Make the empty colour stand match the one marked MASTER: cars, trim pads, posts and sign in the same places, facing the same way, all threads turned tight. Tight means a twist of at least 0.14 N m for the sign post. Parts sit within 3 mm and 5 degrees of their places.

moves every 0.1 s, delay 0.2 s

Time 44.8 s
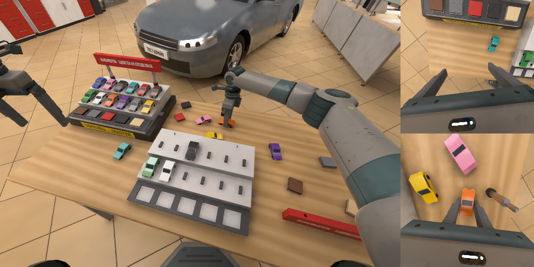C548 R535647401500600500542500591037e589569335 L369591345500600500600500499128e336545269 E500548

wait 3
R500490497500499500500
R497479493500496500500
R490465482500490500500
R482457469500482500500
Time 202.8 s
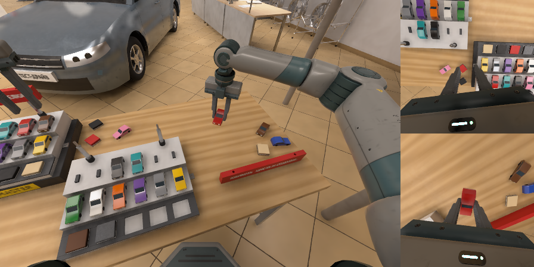C548 R517615377500600501594500465037e592553336 L368575345500600499411500455042e338542273 E500548

R430465450499478501500
R430466450500478501500
R429468449500478501500
R429470449500478500500e431479501
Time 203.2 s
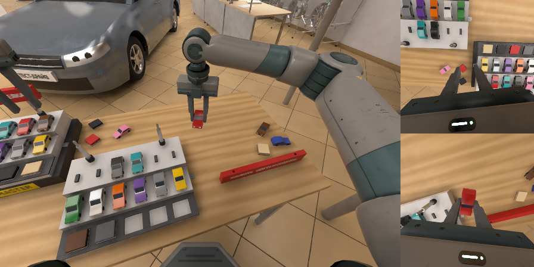C548 R494603362501600500599499488037e576547340 L368575345500600500411500455042e338542274 E500548

R430475450500479500500e430479497
R434481453500480500500e432484494
R445497460500484501500
R459514470500487501500
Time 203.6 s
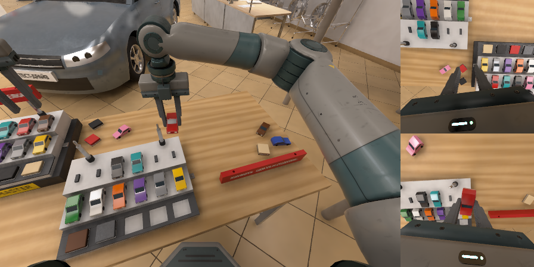C548 R472594347501600500599499512037e555540341 L368575345500600500411500455042e338542274 E500548

R476540481
R488560490
R496573495
R499574497
